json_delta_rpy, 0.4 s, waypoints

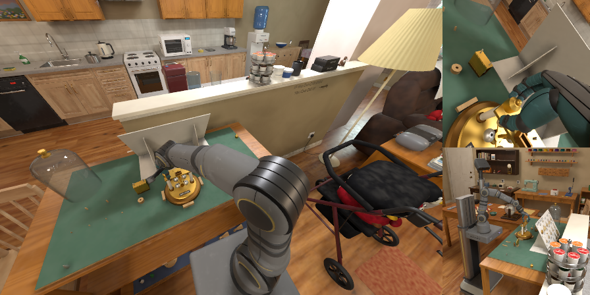R 445 204 162, -2 -1 -100, 93 36 -2, 28, tips 13 19 105, 20 59 105, 6 59 105. Base. Camera 16 128 659, 68 -27 -68, -37 -93 0

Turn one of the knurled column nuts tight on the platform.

{"arm": {"position": {"x": 2.5, "y": -0.1, "z": 1.9}, "rotation": {"roll": 0.5, "pitch": -0.6, "yaw": 46.4}, "grip": 0.35, "thumb": {"thumb_x": -0.1, "thumb_y": 0.1, "thumb_z": 0.0}, "index": {"index_x": 0.0, "index_y": -0.1, "index_z": 1.0}, "middle": {"middle_x": 0.0, "middle_y": 0.7, "middle_z": 0.8}}}
